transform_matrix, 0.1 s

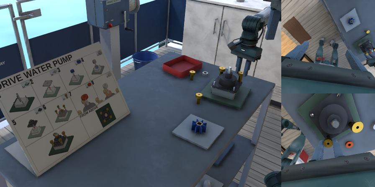R 335 -340 965, 0 0 -100, 55 -84 0, 26. L 473 90 1267, 0 0 -100, 0 -100 0, 110. Base. Camera 860 671 1510, -8 -85 -53, -100 9 1
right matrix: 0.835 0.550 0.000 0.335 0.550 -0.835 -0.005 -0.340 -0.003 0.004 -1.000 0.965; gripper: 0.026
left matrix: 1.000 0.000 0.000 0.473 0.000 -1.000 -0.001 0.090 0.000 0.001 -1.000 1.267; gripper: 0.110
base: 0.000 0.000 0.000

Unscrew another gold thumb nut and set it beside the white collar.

right matrix: 0.450 0.893 -0.006 0.334 0.893 -0.450 -0.006 -0.341 -0.008 -0.003 -1.000 0.965; gripper: 0.016
left matrix: 1.000 0.000 0.000 0.472 0.000 -1.000 0.000 0.089 0.000 0.000 -1.000 1.267
